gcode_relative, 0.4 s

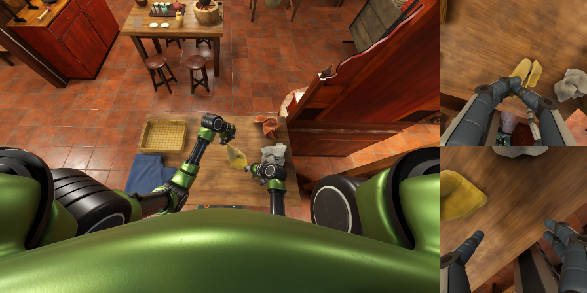R 286 -205 938, -4 -5 -100, -64 -76 7, 100, tips 0 -59 145, 12 58 147, -12 58 147. L 464 -36 1051, 0 -1 -100, 28 -96 1, 0, tips 0 1 144, 12 4 144, -12 -7 148. Base. Head 0 66. Camera 92 -1 1811, 41 0 -91, 0 -100 0

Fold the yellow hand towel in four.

T1 G91 G1 X0.1 Y0.3 Z0.0 A0.0 B0.0 C0.0 S100.1
T2 G91 G1 X2.1 Y40.7 Z-40.1 A-0.1 B-0.4 C6.7 S0.6
T2 M100 (index) 0.0 -0.7 1.1
